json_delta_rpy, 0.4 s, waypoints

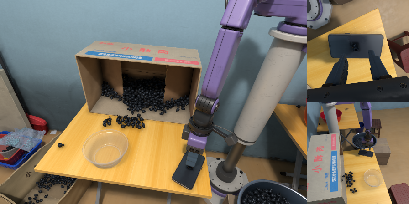R 320 316 78, 0 0 -100, 23 97 0, 45. Camera 426 698 546, 8 -82 -57, -99 -13 5

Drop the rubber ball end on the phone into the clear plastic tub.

{"arm": {"position": {"x": -3.0, "y": -5.4, "z": -54.2}, "rotation": {"roll": 0.3, "pitch": 0.0, "yaw": 10.8}}}
